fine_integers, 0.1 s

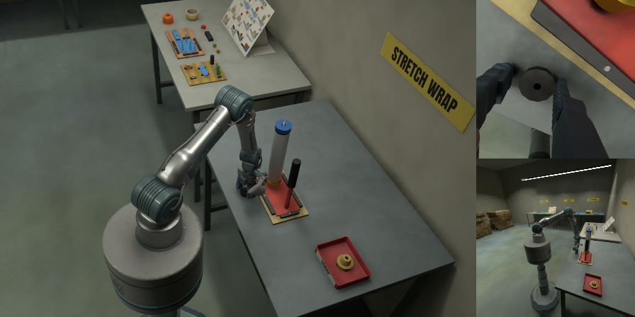R 537 101 20, 1 -8 -100, 3 -100 8, 60. Base. Camera -344 -797 1551, 46 52 -72, 79 -61 6
53709,10129,1988,30577,420,67,5979,0,0,0

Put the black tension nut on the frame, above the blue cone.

53697,10277,1760,30582,420,81,3679,11,3,-1
